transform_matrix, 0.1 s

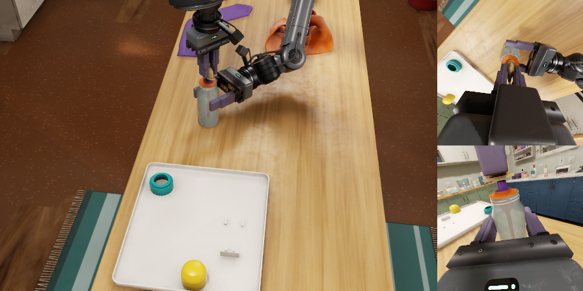R 402 14 85, 70 71 0, 71 -70 0, 58. L 395 10 174, 0 0 -100, -71 -71 0, 16. Camera 235 1058 947, 9 -71 -70, -99 -13 0
right matrix: -0.002 0.710 0.704 0.402 -0.001 -0.704 0.710 0.014 1.000 0.000 0.002 0.085; gripper: 0.058
left matrix: 0.709 -0.706 0.000 0.395 -0.706 -0.709 0.004 0.010 -0.003 -0.002 -1.000 0.174; gripper: 0.016

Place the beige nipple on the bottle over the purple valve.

right matrix: -0.001 0.710 0.704 0.402 0.000 -0.704 0.710 0.015 1.000 0.001 0.001 0.085; gripper: 0.052
left matrix: 0.709 -0.706 0.000 0.395 -0.706 -0.709 0.001 0.011 -0.001 -0.001 -1.000 0.164; gripper: 0.013
